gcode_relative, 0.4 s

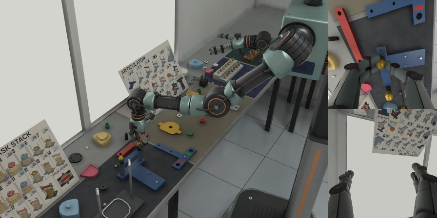R 475 -244 1134, 97 4 -25, -7 99 -12, 126, tips 0 -75 146, 12 74 147, -12 74 147. L 596 387 919, 0 0 -100, -87 49 0, 9, tips 0 14 145, 12 -13 146, -12 -13 146. Base. Camera -11 1476 2019, 33 -73 -59, -91 -41 0

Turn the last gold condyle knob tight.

T2 G91 G1 X1.7 Y0.8 Z-0.1 A0.0 B-0.2 C-47.0 S0.0
